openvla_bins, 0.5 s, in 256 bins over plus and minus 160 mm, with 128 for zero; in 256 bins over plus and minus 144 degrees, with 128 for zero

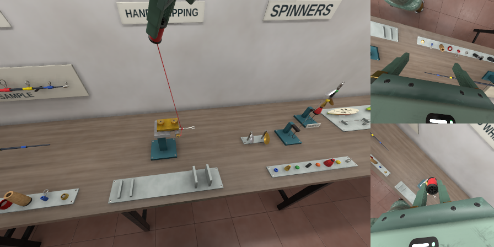R -51 -185 260, -39 20 90, 45 -81 38, 26. L -465 76 264, 0 71 71, -99 10 -10, 110. Base. Head -8 45. Camera 524, 0 -71 -71

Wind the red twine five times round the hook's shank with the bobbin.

188 180 93 133 125 113 0 128 128 128 128 128 128 255 128 128 128 128 128
